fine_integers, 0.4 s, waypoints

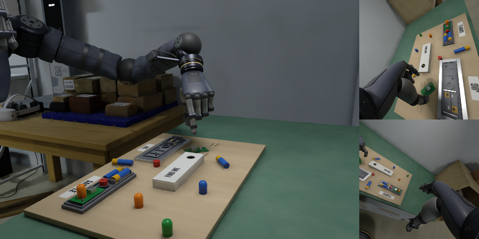R 446 -63 297, 0 0 -100, 100 0 0, 96, tips 15 -12 123, 21 106 124, 4 106 125, -13 107 122, -28 104 102. L 602 312 84, 0 1 -100, -67 75 1, 42, tips 15 -7 125, 15 -84 126, 6 -44 74, -10 -40 66, -21 -39 60. Camera 999 -323 286, -55 80 -24, 83 56 -3
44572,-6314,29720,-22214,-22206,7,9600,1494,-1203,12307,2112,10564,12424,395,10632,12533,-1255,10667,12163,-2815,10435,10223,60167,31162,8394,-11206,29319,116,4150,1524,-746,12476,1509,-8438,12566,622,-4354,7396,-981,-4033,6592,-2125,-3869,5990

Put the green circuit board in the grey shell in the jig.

44592,-6319,29712,-22223,-22199,1,9600,1492,-1200,12307,2113,10562,12425,393,10631,12533,-1256,10666,12164,-2816,10434,10224,60155,31641,7667,-13959,28134,6,1876,1517,-2326,12470,1508,-6657,12561,620,-4353,7404,-982,-4031,6603,-2098,-3874,5997
